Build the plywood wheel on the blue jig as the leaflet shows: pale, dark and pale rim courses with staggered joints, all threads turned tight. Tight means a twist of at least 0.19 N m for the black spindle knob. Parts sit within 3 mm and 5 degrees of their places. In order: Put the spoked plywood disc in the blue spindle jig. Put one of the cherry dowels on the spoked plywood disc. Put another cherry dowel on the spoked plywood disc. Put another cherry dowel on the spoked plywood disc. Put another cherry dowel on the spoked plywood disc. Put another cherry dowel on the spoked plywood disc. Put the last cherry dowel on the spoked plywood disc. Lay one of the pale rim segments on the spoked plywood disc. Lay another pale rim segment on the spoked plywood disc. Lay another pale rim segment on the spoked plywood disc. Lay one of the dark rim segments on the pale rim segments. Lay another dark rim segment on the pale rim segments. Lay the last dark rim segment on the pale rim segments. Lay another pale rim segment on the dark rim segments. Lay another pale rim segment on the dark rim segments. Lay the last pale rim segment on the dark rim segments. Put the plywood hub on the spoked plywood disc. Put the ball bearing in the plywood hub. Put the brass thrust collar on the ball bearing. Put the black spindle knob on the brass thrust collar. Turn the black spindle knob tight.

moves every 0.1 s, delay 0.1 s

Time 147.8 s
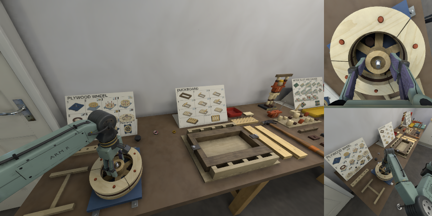C529 R450619324500600499475499403063e411561243

hold
hold
hold
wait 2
R500487500
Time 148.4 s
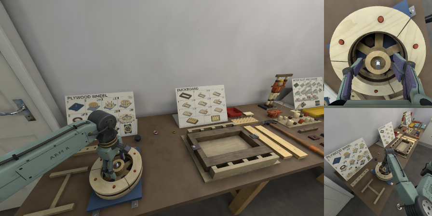C529 R450619324500600500475500403076e411561243

R501475502500501500476
R507472512
R514479525
R520487536
